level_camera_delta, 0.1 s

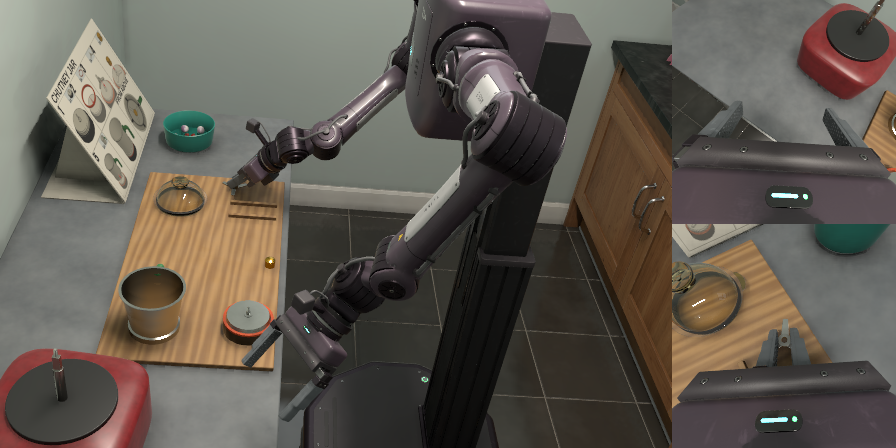R -130 1115 1627, -63 72 29, 41 0 91, 16. L -6 946 841, -60 71 -37, -53 0 85, 110. Base. Camera 1148, 6 60 80, 99 -10 0

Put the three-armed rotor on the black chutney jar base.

R502490489500495500495 L500500500 B500500500
